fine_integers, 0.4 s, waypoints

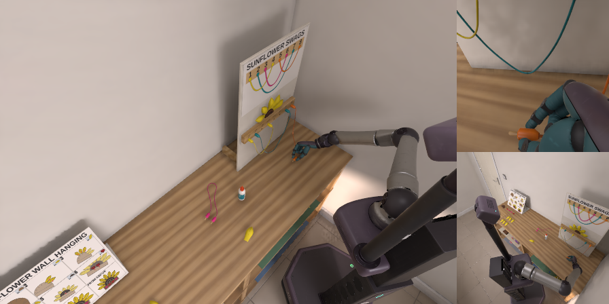R 579 133 855, -41 59 -69, 83 56 0, 3, tips 15 33 125, 16 60 126, 7 43 69, -10 40 61, -22 40 55. Base. Camera -260 686 2096, 61 -12 -79, -20 -98 -1
57930,13313,85522,-11220,-21078,-4711,323,1543,3331,12470,1573,5975,12577,660,4333,6876,-953,3993,6130,-2152,4033,5526,0,0,0

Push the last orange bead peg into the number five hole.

57906,13345,85700,-11045,-21113,-4740,0,1576,4057,12265,1676,5284,12372,652,4318,6899,-956,4039,6068,-2136,4040,5516,17,20,14
